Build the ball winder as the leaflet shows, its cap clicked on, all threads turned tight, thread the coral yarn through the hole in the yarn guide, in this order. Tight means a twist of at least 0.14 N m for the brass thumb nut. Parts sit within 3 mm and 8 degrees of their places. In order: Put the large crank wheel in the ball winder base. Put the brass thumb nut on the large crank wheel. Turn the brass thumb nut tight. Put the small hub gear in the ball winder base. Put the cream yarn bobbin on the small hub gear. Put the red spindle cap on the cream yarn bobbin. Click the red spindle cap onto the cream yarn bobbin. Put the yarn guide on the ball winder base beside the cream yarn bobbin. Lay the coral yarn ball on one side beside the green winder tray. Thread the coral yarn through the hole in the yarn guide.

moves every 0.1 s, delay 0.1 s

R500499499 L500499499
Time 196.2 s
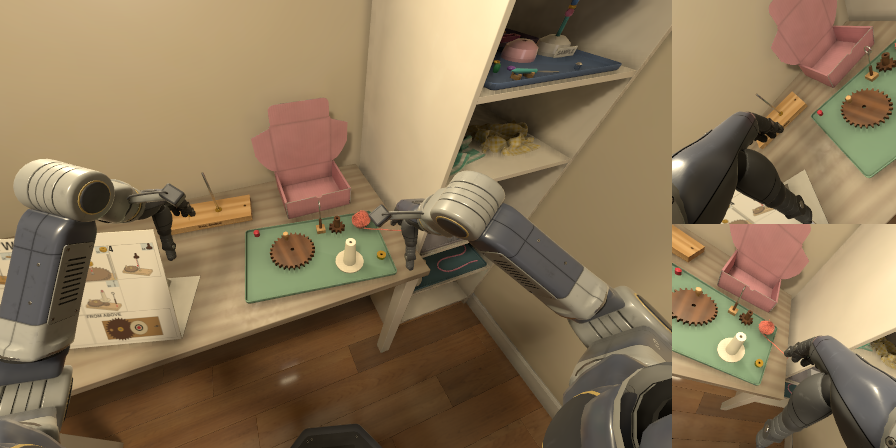C548 R535613339500600500492500600096t515488623i521606624m504606625r487607622l472604602e602599287 L418609341500600500508500400096t515512623i521394624m504394625r487393622l472396602e395610264 E496547

R500497499 L500497499
R500491499e500492500 L500491499e500491501
R500483499e500483499 L500483499e501483500
R501477499e500478500 L500477498e500478501
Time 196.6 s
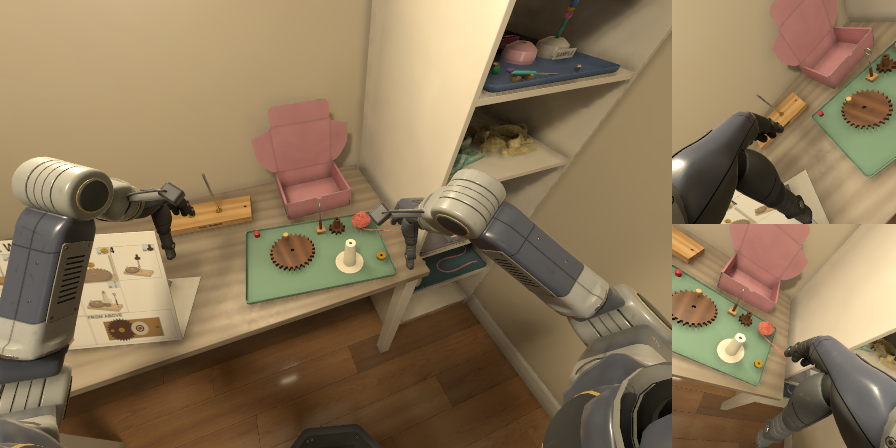C548 R535613339500600500492500600096t515488623i521606624m504606625r487607622l472604602e601600287 L418608341500600500508500400096t515512623i521394624m504394625r487393622l472396602e395611264 E496547

R501474498e499477503 L501473498e499476504
R500476498e499479502 L501476499e499478503
R500480499e500480500 L501480499e500480501
R500480499e500480500 L500480499e500480500
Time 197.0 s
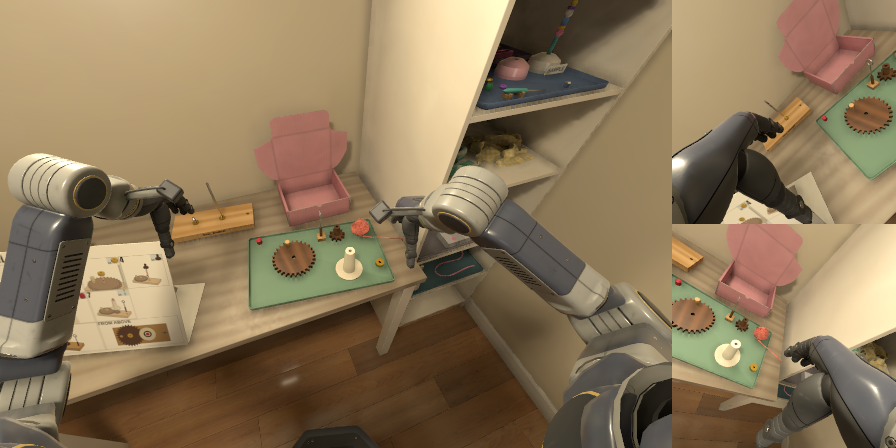C548 R535612339500600500492500600096t515488623i521606624m504606625r487607622l472604602e601599288 L418607341500600500508500400096t515512623i521394624m504394625r487393622l472396602e394610265 E496547

R501479499e500479500 L500479499e500479500
R501482499e500481499 L500481499e501481499
R500488499e500485497 L500487499e502485497
R500494499
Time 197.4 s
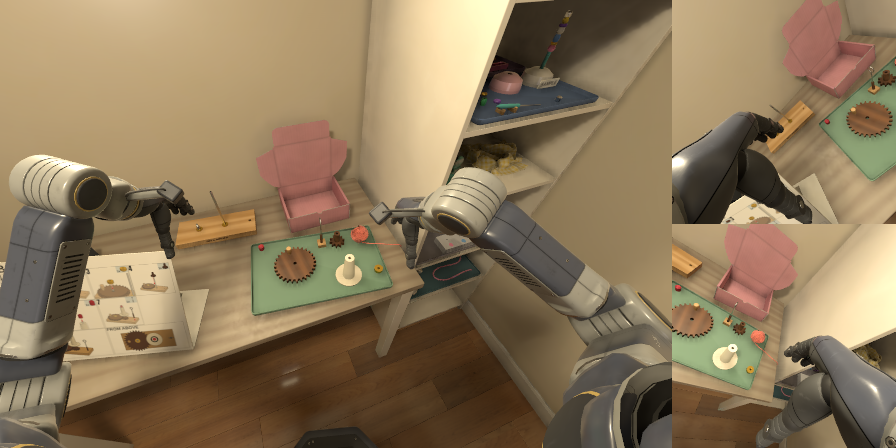C548 R535613339500600500492500600096t515488623i521606624m504606625r487607622l472604602e601599288 L418608341500600500508500400096t515512623i521394624m504394625r487393622l472396602e395611264 E496547

hold
hold
hold
hold
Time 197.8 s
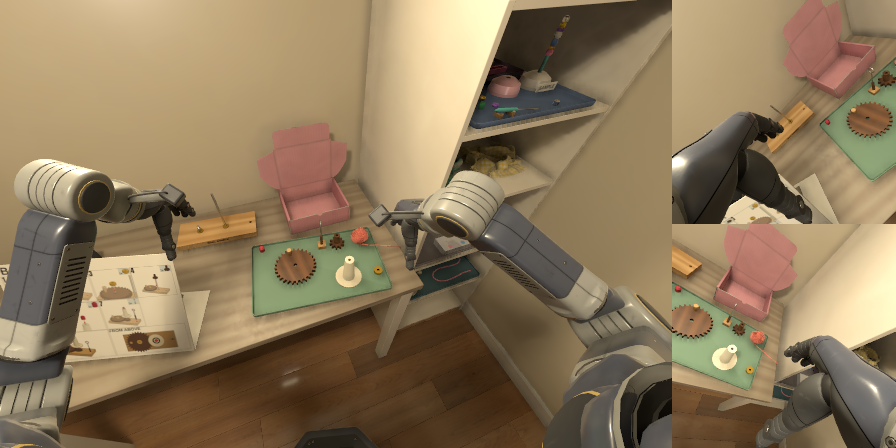C548 R535613339500600500492500600096t515488623i521606624m504606625r487607622l472604602e601599287 L418609341500600500508500400096t515512623i521394624m504394625r487393622l472396602e395610264 E496547

L501499498
R499499500501500501500
R496497503502500502500e495507500
R494495507504499503500e489514500
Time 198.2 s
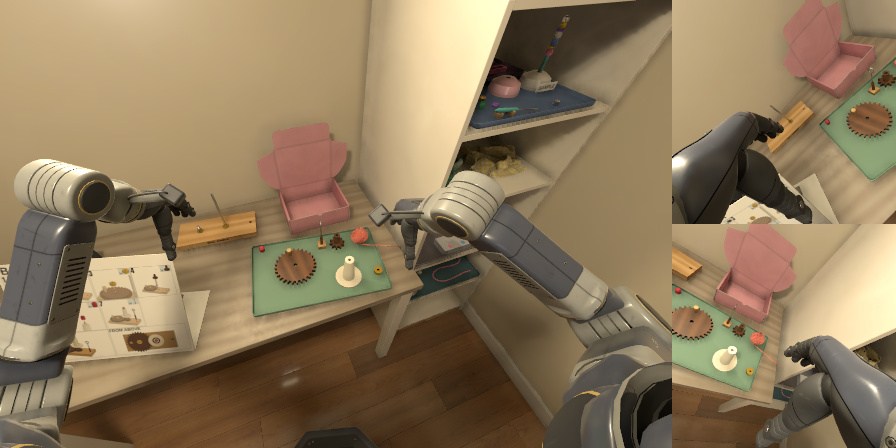C548 R534613339499600501492499600096t515488623i521606624m504606625r487607622l472604602e601599287 L418609341500600500508500400096t515512623i521394624m504394625r487393622l472396602e395610264 E496547

R492493510505499505500e484520499
R491492512506500506500e479525498
R492493514507501507500e474529496
R495497515507503507500e470533492
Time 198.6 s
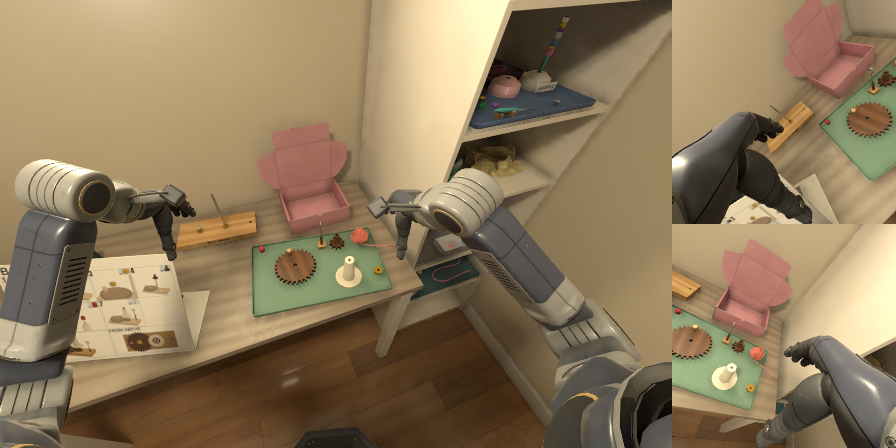C548 R530610345491599509492491599096t515488623i521606624m504606625r487607622l472604602e595608286 L418609341500600500508500400096t515512623i521394624m504394625r487393622l472396602e395611264 E496547

R500502514506504506500e466533487
R505509512504505504500e464532482
R510518509502507503500e464530478
R515526505499508501500e465528474
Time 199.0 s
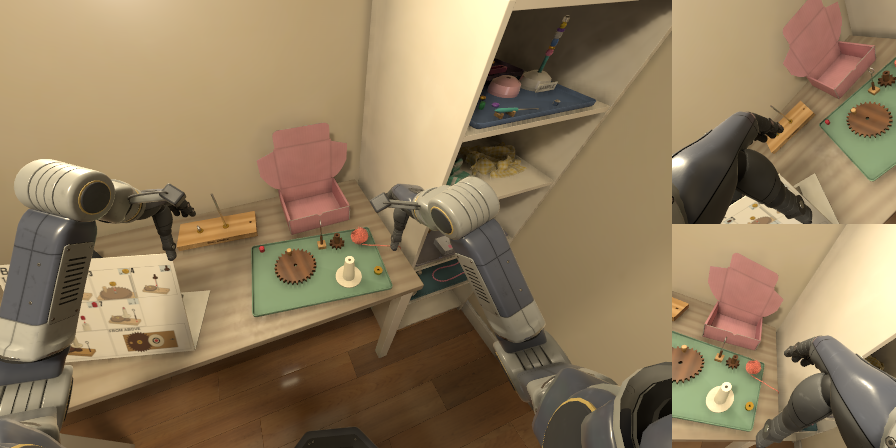C548 R530613352484597516500483599096t515488623i521606624m504606625r487607622l472604602e580622281 L418609341500600500508500400096t515512623i521394624m504394625r487393622l472396602e395610264 E496547

R519532500497508498500e466524471
R521537494495508496500e470519470
R521540489493507495500e475515470
R521539486493506494500e479512471
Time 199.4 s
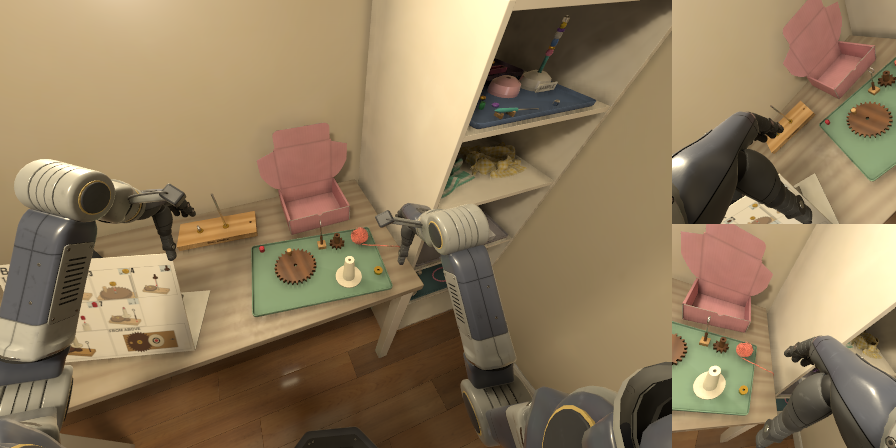C548 R539628351489599512511489599096t515488623i521606624m504606625r487607622l472604602e565633268 L418609341500600500508500400096t515512623i521394624m504394625r487393622l472396602e395610264 E496547

R520535484493505493500e483508474
R516529484493504494500e488505480
R512521487495503496500e492503486
R508512492497501497500e495502492
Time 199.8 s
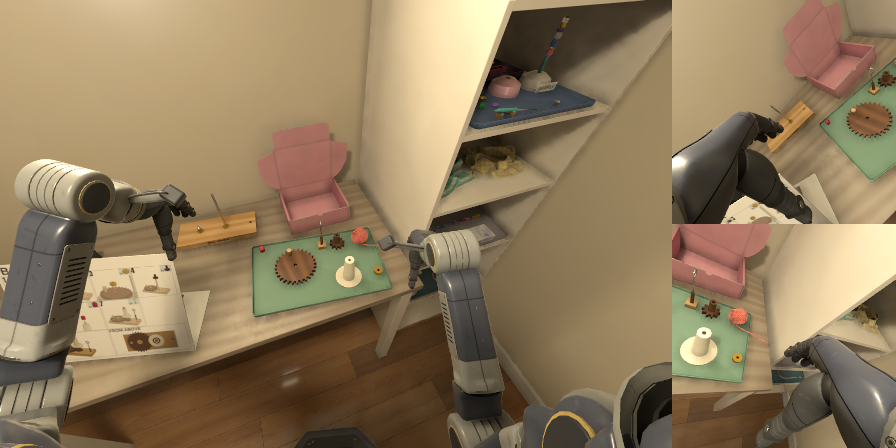C548 R547643344498600502518499598096t515488623i521606624m504606625r487607622l472604602e558637256 L418609341500600500508500400096t515512623i521394624m504394625r487393622l472396602e395610264 E496547

R503504496
hold
R500499499
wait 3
R501499499
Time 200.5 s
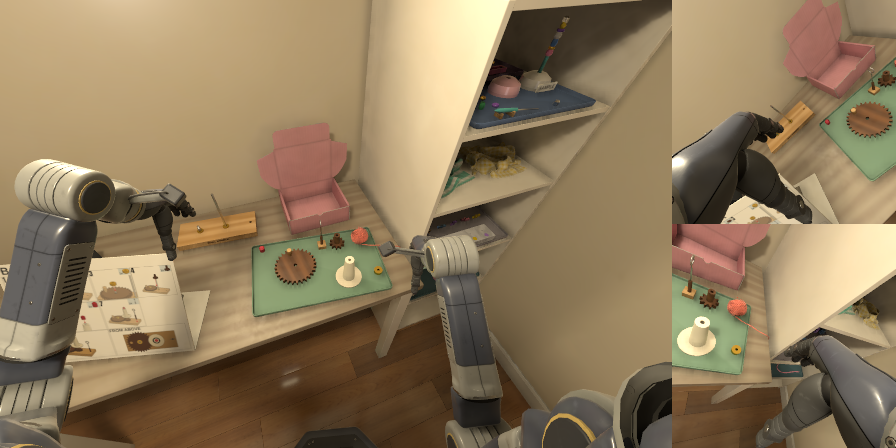C548 R548645343500600500518500598096t515488623i521606624m504606625r487607622l472604602e556638254 L418609341500600500508500400096t515512623i521394624m504394625r487393622l472396602e395610264 E496547

R501499498
hold
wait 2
B503502502
B508507505
